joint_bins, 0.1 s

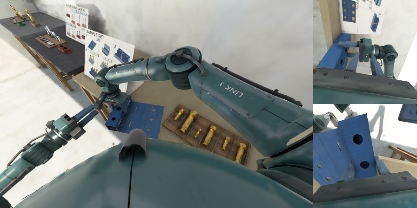R joints 87 -17 -117 50 105 -69 -94, 473 129 41, 0 0 -100, 35 94 0, 54. L joints -23 56 -10 119 -6 18 -49, 414 211 136, 73 -68 0, -11 -11 99, 34. Torso joints 402. Base. Head -9 52. Camera 104 -11 523, 61 -9 -78, -15 -99 0

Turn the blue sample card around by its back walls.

133 129 130 133 129 126 137 117 128 130 127 128 135 128 137 78 128 128 128 128 128 128
